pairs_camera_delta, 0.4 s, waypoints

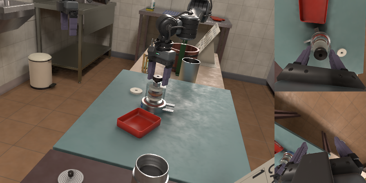R -297 -267 1069, -12 90 43, -55 -42 73, 94. L 81 -48 972, -11 90 43, -73 -37 58, 62. Camera 492, 12 -90 -43

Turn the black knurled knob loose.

R: position x=+0 y=+0 z=+0 rotation rx=+0.0 ry=-0.1 rz=+0.0 | L: position x=+0 y=+0 z=+0 rotation rx=+0.0 ry=+0.1 rz=+0.1 grip=-33
